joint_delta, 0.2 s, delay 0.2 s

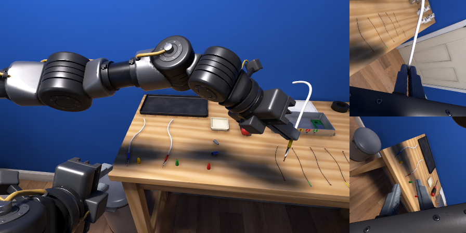R joints 98 4 -104 84 -22 13 -167, 540 195 187, 0 82 -57, 17 56 81, 30. L joints 82 13 -26 28 -32 -48 93, 903 312 226, 78 4 -63, 50 -63 58, 5. Torso joints 659. Camera 721 -33 526, -12 78 -61, 99 13 -4

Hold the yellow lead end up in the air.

R499500500499500500500500 L486541306520496642620495
